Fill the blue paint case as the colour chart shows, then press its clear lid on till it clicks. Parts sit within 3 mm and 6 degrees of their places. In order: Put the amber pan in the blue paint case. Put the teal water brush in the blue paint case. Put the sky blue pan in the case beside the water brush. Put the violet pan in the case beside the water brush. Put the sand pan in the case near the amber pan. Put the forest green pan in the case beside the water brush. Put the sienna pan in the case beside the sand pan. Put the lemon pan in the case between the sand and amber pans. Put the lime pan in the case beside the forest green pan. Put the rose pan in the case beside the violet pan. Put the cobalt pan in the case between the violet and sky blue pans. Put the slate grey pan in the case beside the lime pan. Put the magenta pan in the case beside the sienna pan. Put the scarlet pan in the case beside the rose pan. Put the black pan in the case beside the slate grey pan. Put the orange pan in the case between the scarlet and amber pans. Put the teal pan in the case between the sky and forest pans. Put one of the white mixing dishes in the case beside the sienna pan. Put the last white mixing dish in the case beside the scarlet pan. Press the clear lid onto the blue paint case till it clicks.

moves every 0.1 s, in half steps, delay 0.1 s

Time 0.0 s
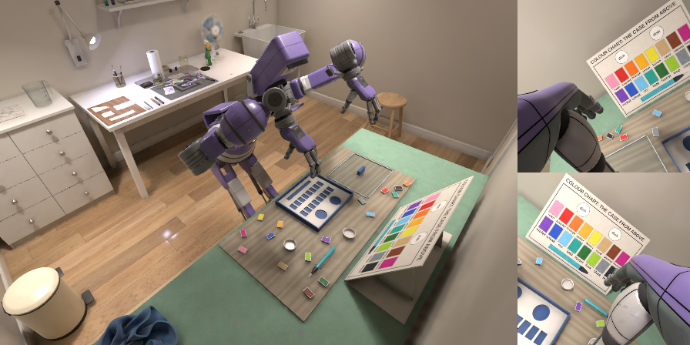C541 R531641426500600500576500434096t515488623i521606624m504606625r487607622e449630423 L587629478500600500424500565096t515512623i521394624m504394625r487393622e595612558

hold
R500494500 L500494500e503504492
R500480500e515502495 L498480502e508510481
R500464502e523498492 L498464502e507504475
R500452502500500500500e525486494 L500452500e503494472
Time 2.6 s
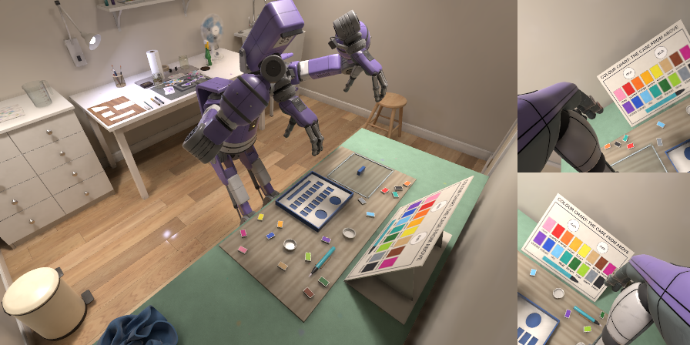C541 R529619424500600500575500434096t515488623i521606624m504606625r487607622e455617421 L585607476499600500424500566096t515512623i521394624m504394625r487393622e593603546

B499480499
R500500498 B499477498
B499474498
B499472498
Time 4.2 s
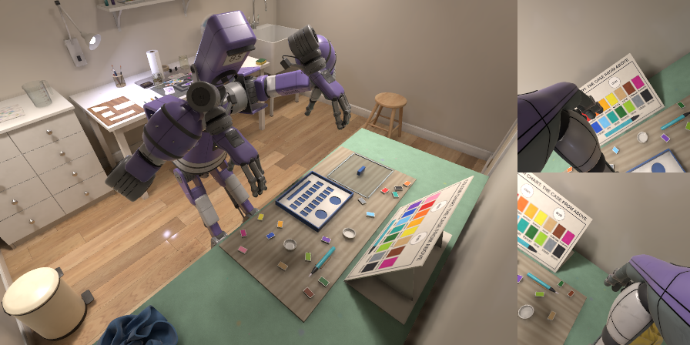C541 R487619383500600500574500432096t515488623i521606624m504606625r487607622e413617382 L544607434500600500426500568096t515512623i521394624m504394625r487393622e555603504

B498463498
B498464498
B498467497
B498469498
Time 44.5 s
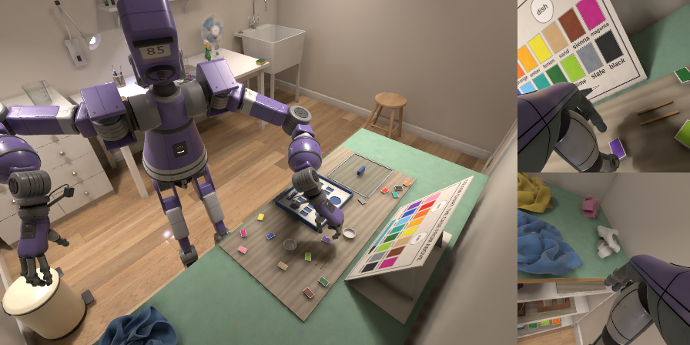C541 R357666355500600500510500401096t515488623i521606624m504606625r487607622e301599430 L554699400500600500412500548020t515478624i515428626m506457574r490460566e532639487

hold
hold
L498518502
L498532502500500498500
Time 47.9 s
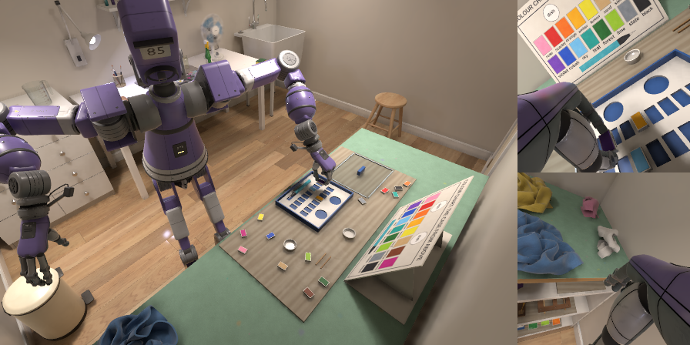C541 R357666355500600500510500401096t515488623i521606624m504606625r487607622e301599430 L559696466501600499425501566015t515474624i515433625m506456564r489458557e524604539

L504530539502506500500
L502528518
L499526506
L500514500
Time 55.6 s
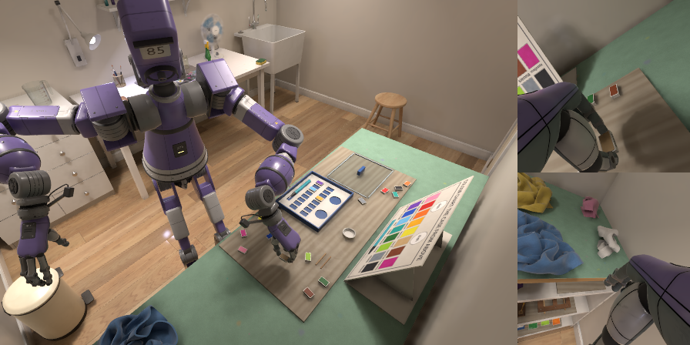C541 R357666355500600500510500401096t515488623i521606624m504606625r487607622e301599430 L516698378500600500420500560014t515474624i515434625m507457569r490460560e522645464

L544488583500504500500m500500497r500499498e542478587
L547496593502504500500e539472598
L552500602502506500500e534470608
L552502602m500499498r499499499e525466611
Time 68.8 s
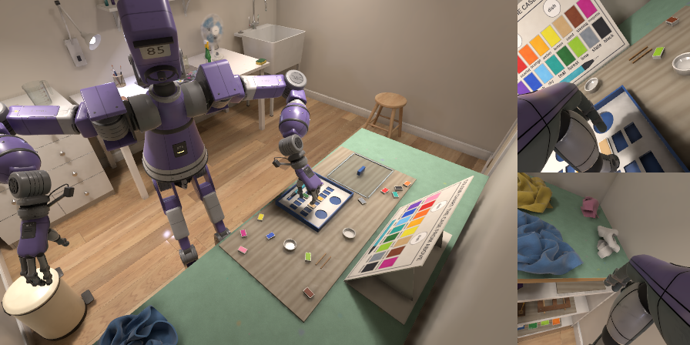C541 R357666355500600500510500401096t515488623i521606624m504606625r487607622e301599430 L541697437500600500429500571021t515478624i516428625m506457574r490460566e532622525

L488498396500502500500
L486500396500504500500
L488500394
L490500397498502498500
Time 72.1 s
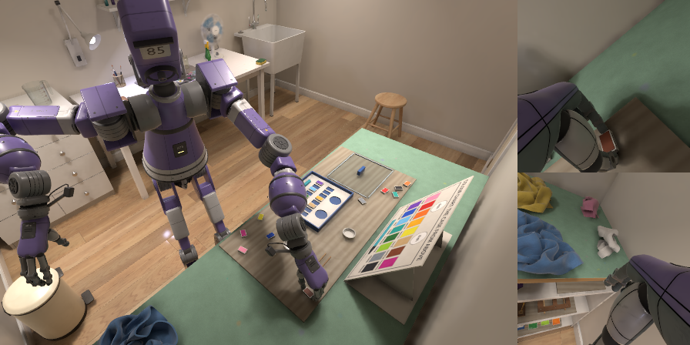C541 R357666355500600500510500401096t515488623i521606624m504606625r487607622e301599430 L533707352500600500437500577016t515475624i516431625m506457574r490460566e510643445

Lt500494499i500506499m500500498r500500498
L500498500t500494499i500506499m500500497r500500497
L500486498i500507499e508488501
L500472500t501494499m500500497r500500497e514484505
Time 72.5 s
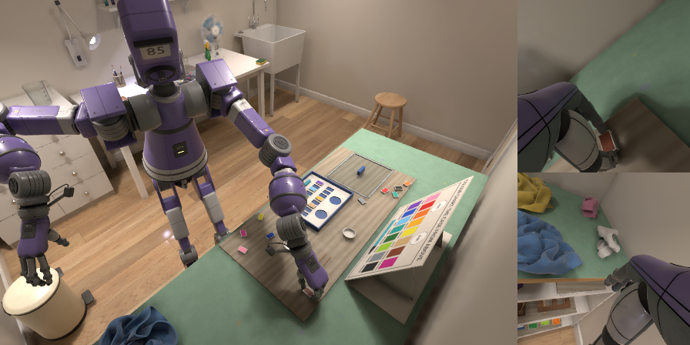C541 R357666355500600500510500401096t515488623i521606624m504606625r487607622e301599430 L532706352500600500436500577014t515474624i515432625m506457572r490460563e510643445

L503460512i501506499m500500497r500500497e526486519
L503456528500498500500t501493499m500500497e539486536
L507462553t500493499m500500497r500499497
L509472571500496500500
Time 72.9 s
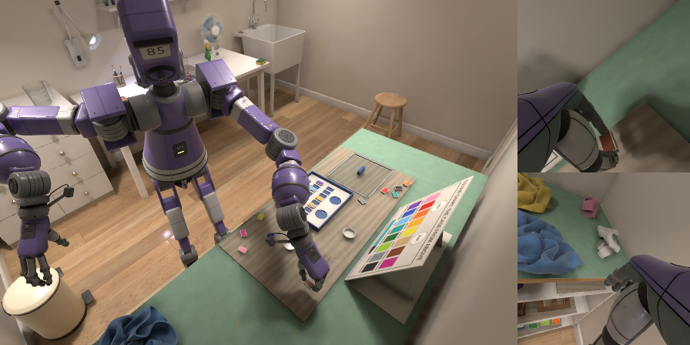C541 R357666354500600500510500401096t515488623i521606624m504606625r487607622e301599430 L533698356500600500436500577014t515474624i515433625m506456568r490460560e516640449

L513488592m500500497r500499498
L514496606502496500500
L515500612502496502500
L515500610500496502500
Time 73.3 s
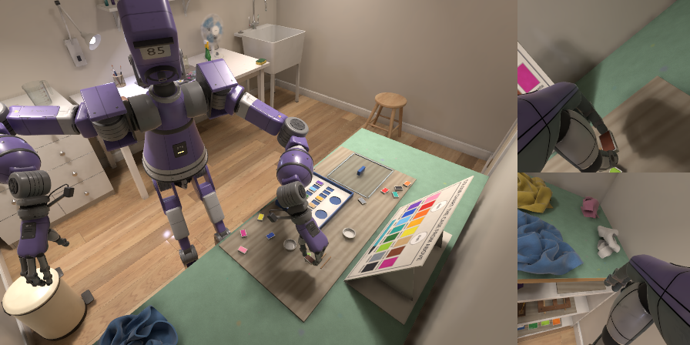C541 R357666355500600500511500401096t515488623i521606624m504606625r487607622e301599430 L535695377501600500434501575014t515473624i515432625m506456565r490459558e527640468

L515502612e530482603
L515502612502496502500e524474603
L515502614502496502500e518470602
L513502610502496502500
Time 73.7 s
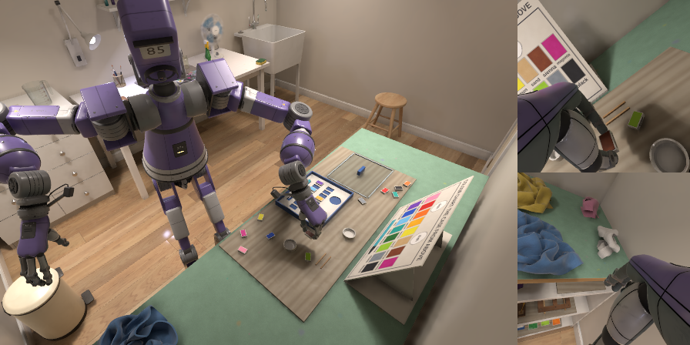C541 R357666355500600500510500401096t515488623i521606624m504606625r487607622e301599430 L539695401500600499432501573014t515473624i515432625m506456565r490459558e533637491

L515500610502496500500
L515502608500496500500
L512508598500496502500
L510514581502496502500
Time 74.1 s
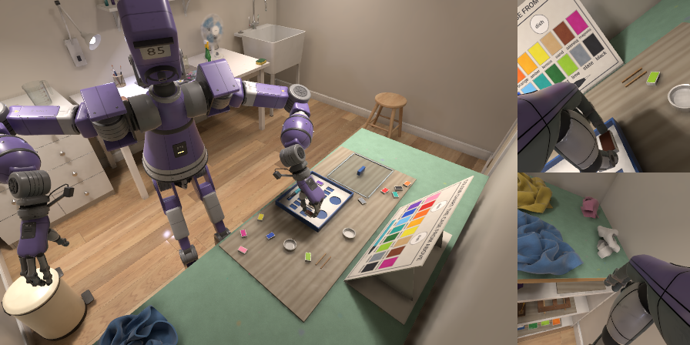C541 R357666355500600500510500401096t515488623i521606624m504606625r487607622e301599430 L541696424501600499429501571014t515473624i515432625m506456565r490459558e534629513

L508522559
L504530537
L502530518
L502522504500498500500
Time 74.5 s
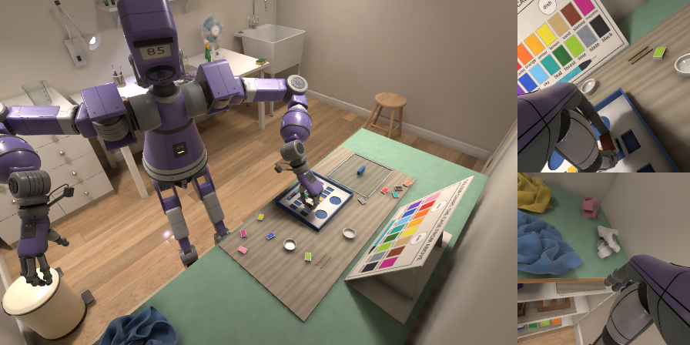C541 R357666355500600500510500401096t515488623i521606624m504606625r487607622e301599430 L543701436500600500428500570014t515473624i515432625m506456565r490459558e532623523

L500512500
L500504500
hold
hold
L498506498500498500500
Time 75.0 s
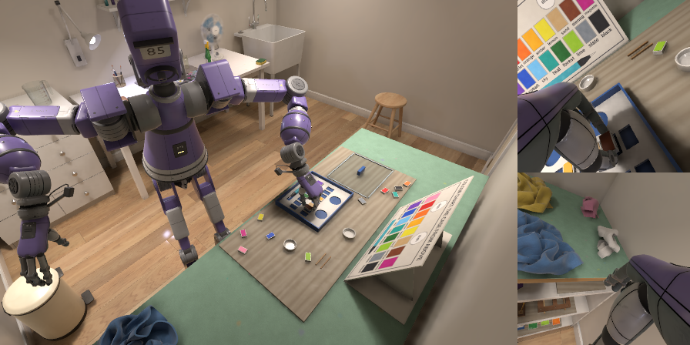C541 R357666355500600500510500401096t515488623i521606624m504606625r487607622e301599430 L543703436500600500428500569014t515473624i515432625m506456565r490459558e532624522

L498510498500496500500
L498510498500496500500
L500506500
L500504500
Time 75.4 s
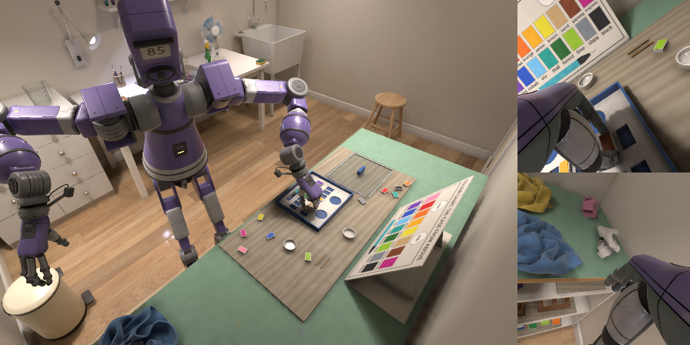C541 R357666355500600500510500401096t515488623i521606624m504606625r487607622e301599430 L542705436500600500426500567014t515473624i515432625m506456565r490459558e532626521

hold
hold
Lt501495499i500505499m500499500r500499499
Lt500498500i500502500r500499500
Lt500501500i500499500m500501500r500501500
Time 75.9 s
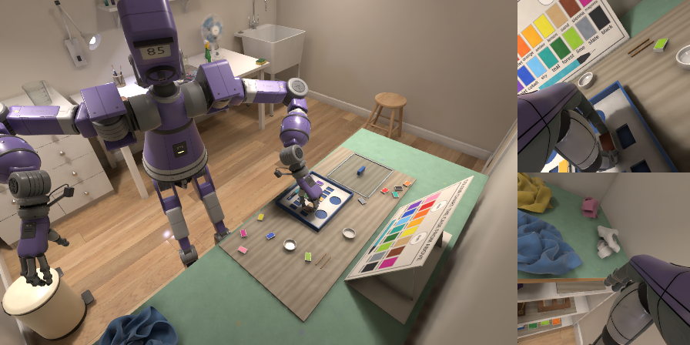C541 R357666355500600500510500401096t515488623i521606624m504606625r487607622e301599430 L543705436500600500426500567014t514473624i515433625m506456565r490458558e532626521

Lt500501500m500501500r500501501
Lt500502500i500498500
Lt500503500i500497500
Lt500504500i500497500
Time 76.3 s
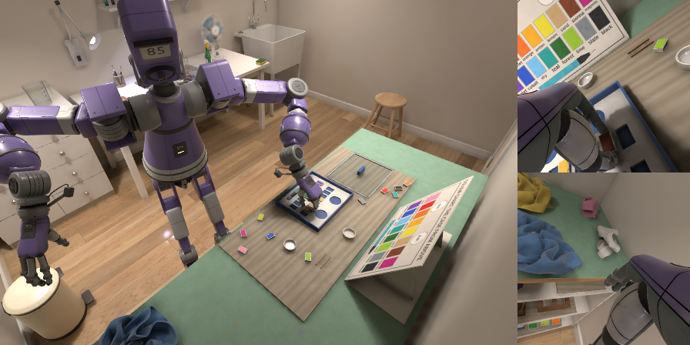C541 R357666355500600500510500401096t515488623i521606624m504606625r487607622e301599430 L542705436500600500426500567016t514475624i515431625m506457565r490459558e532626521

Li500496500
hold
Lt500502500
L500500500
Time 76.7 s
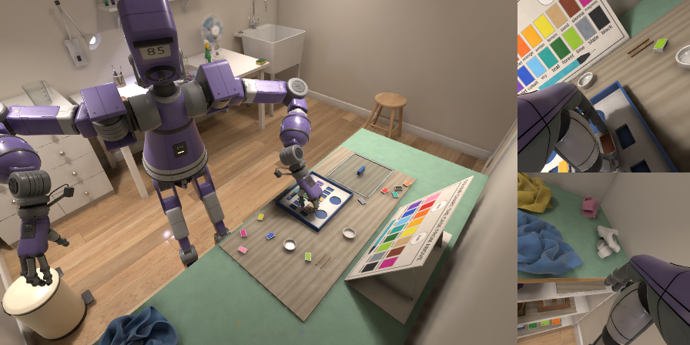C541 R357666355500600500510500401096t515488623i521606624m504606625r487607622e301599430 L542705436500600500426500567021t514478624i515428625m506457565r490459558e532626521

L500492500
L498482500500502500500t501500500i501499500
L492470499500508500500i500501500m500500503r500500502
L486466499500518500500m500500506r500501505
L474472495500526500500m500500506r500501506
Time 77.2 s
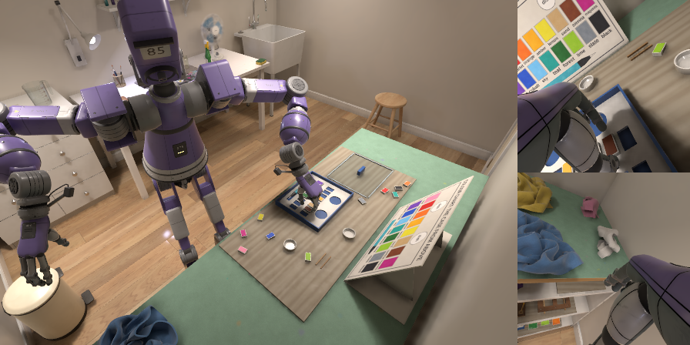C541 R357666355500600500510500401096t515488623i521606624m504606625r487607622e301599430 L542701436500600500428500569022t515479624i516427625m506457565r490459559e532624523

L461482492500532500500m500500506r500501505
L449490491500536500500r500500503
L441498490500538500500m500499503
L439500490500538500500r500500501
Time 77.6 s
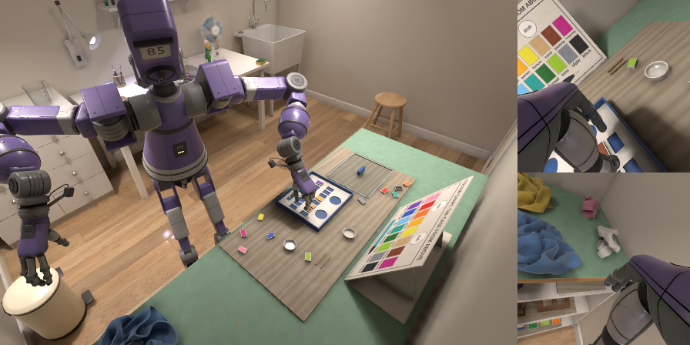C541 R357666355500600500510500401096t515488623i521606624m504606625r487607622e301599430 L534697434500600500445500584021t515479624i515428625m506457572r490460565e532621525

L441500490500536500500
L439500488500536502500
L439500488500536502500
L439500488500538500500
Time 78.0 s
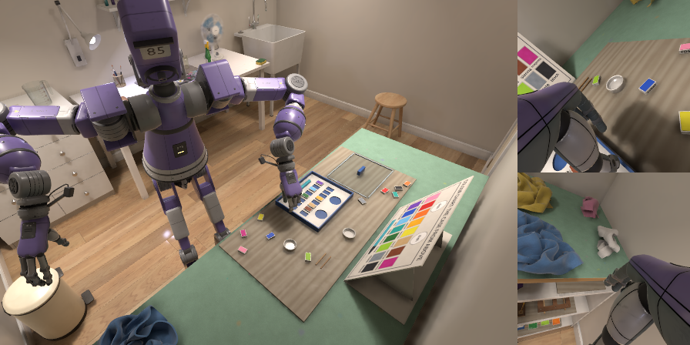C541 R357666355500600500510500401096t515488623i521606624m504606625r487607622e301599430 L521697432500600500471500596022t515479624i515428625m506456574r490460566e532623524

L441500490500536500500
L439500490500536500500e506508480
L441502490500536500500
L447502491500538500500
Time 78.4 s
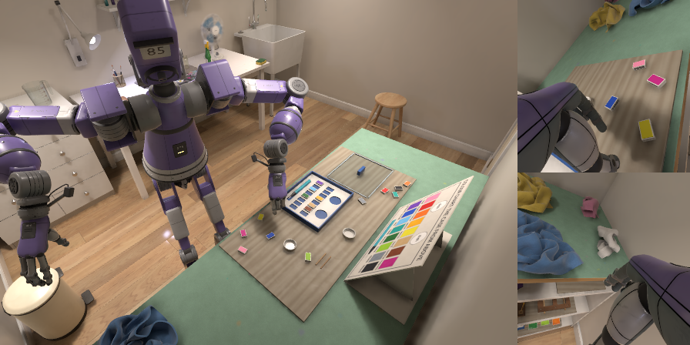C541 R357666355500600500510500401096t515488623i521606624m504606625r487607622e301600430 L507697429501600500498500600022t515479624i515428625m506456574r490460566e533625520

L455504492500536502500
L469510493500528502500
L480514496500522500500
L490512499500512500500
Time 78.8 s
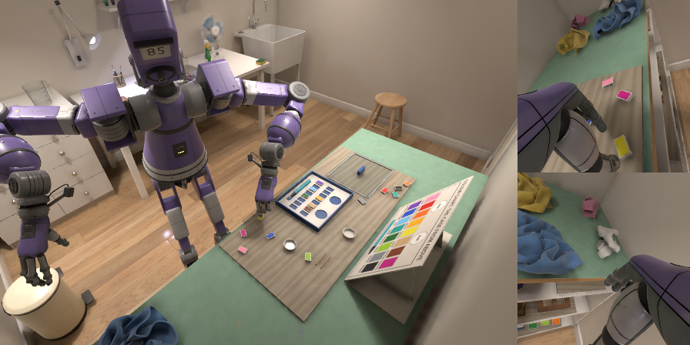C541 R357666355500600500510500401096t515488623i521606624m504606625r487607622e301600430 L498698427500600500524500597022t515479624i515428625m506456574r490460566e534628516

L498510500
hold
hold
hold
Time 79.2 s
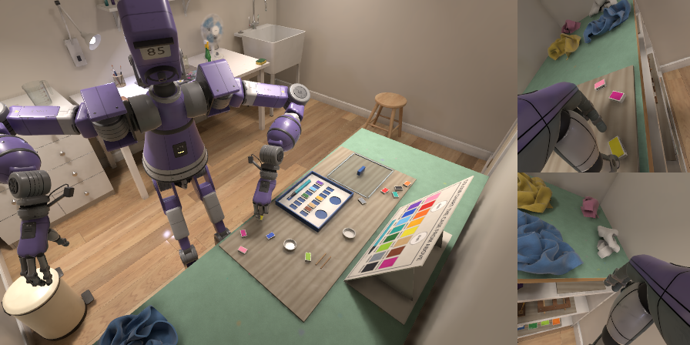C541 R357666355500600500510500401096t515488623i521606624m504606625r487607622e301600430 L496700427500600500529500596022t515479624i515428625m506456574r490460566e534629515

L498516500
L498530500
L498532500
L500522500
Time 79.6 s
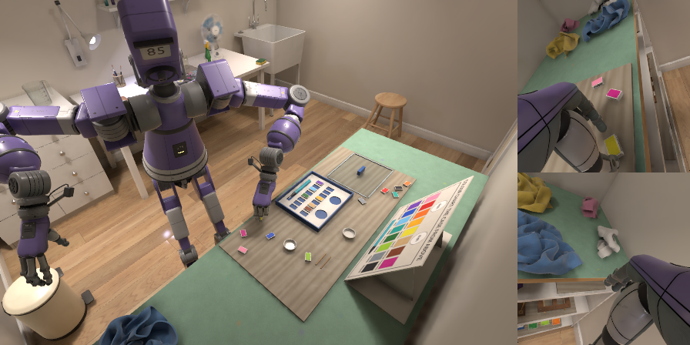C541 R357666355500600500510500401096t515488623i521606624m504606625r487607622e301600430 L496703427500600500529500596022t515479624i515428625m506456574r490460566e533631514

L500514500
hold
L500500500
hold
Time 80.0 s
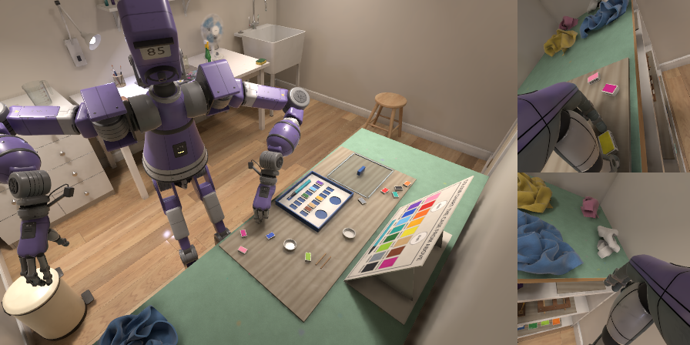C541 R357666355500600500510500401096t515488623i521606624m504606625r487607622e301600430 L496707427500600500529500596022t515479624i515428625m506456574r490460566e533632513

Lt500497500i500502500
Lt500492500i500508500
Lt500498500i500502500
Lt501493499i501507499m500500498r500499498
L500498500t501494498i501506498m500500497r500500497
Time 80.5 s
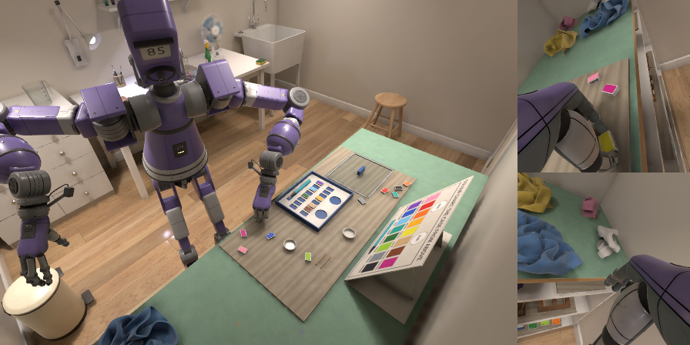C541 R357666355500600500510500401096t515488623i521606624m504606625r487607622e301600430 L496707427500600500529500596016t515475624i515431626m507456574r490460566e533632513

L500486500t501493498i501507498m500500497
L502474500m500500497r500500497
L510462503500492500500t500494499i500506499m500500497r500500497
L520456506502482500500m500500497
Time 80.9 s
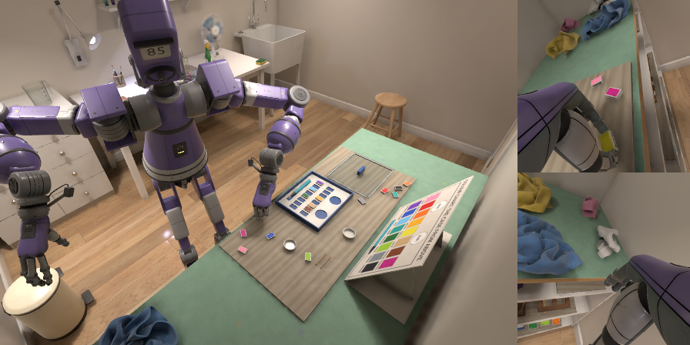C541 R357666355500600500510500401096t515488623i521606624m504606625r487607622e301600430 L496703427500600500528500596014t515474624i516433625m507456570r490460562e533631514

L533462511502474502500m500500497r500499497
L547476515500468500500
L560486520500464500500m500500497r500499498
L568496523500464500500
